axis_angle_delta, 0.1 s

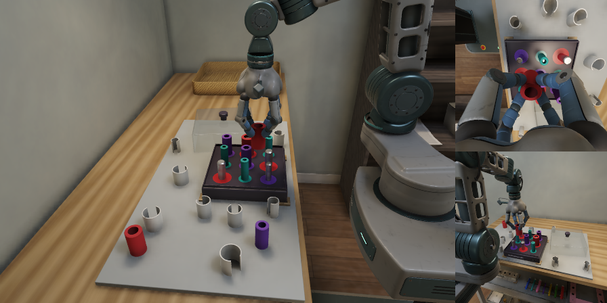R 391 -161 193, 1 0 -100, 71 -70 1, 32, tips 0 -25 157, 25 0 157, 0 26 158, -26 0 157. Base. Camera 370 536 552, 12 -84 -52, -99 -12 -4

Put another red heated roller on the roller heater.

position: -2.5 -2.8 -1.3; rotation: -0.49 0.83 -0.28 0.4; gripper: 1.7; thumb: 0.0 0.9 -0.4; index: -1.2 0.0 -0.5; middle: 0.0 -1.4 -0.6; ring: 1.1 0.0 -0.5
